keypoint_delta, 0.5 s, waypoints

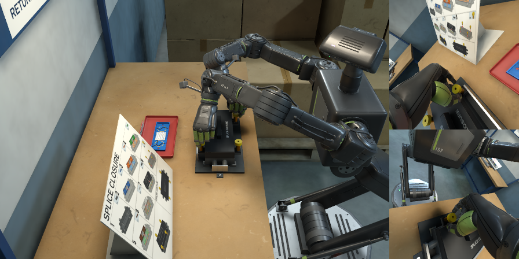R 138 903 1219, 0 100 0, 68 -1 -73, 17, tips 15 25 124, 15 69 126, 6 43 74, -10 40 66, -21 39 60. L -1 902 1050, -1 100 1, 29 -1 96, 17, tips 15 -24 124, 15 -69 126, 7 -44 74, -10 -40 66, -22 -39 59. Base. Camera 996, -2 63 78, 100 2 0

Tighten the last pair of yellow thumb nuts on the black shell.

R500501500493499499507500502t499500500i500500500m500500499l500500499 L501500502496500495508500502t499499500i500500500m500500500r500500500l501499500 B500500500
